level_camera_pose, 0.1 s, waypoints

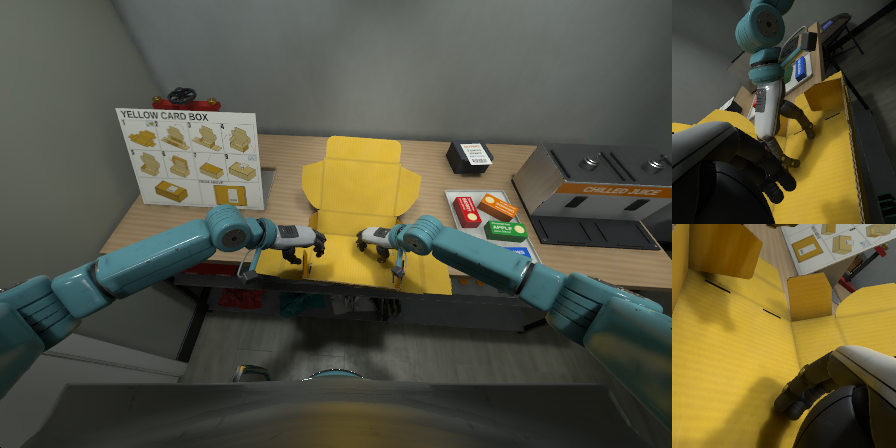R 106 651 358, 2 100 2, -75 0 66, 47, tips 16 17 124, 21 78 125, 4 80 125. L -70 555 298, 13 99 6, -91 14 -39, 36, tips 15 -21 124, 21 -73 125, 4 -72 125. Base. Head 0 54. Camera 1430, 0 81 58, 100 0 0
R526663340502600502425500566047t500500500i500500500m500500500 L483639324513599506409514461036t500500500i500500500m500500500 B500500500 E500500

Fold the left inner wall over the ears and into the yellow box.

R534653341504599513411498545000t503537488i500473493m500483496 Lt499500500 E501500
